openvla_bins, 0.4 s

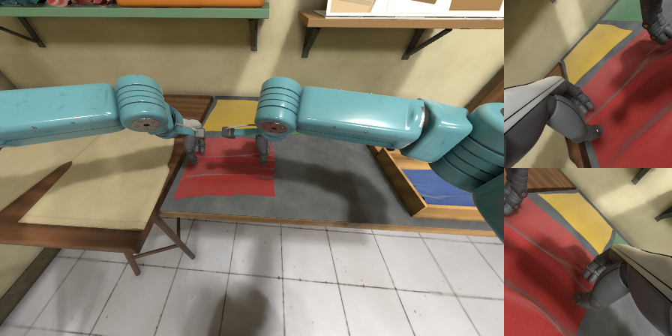R 32 -34 488, -1 70 71, 7 -71 70, 29, tips 15 24 124, 21 67 125, 4 69 125. L -154 -39 492, 0 70 72, -7 71 -70, 33, tips 15 -22 124, 21 -70 125, 4 -71 125. Base. Head 4 46. Camera 353, 0 -69 -72

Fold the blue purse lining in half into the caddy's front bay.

127 133 126 128 128 128 92 128 125 129 128 132 129 128 130 128 128 132 127 130 128 128 90 128 128 128 128 127 128 128 128 128 128 128 128 128 128
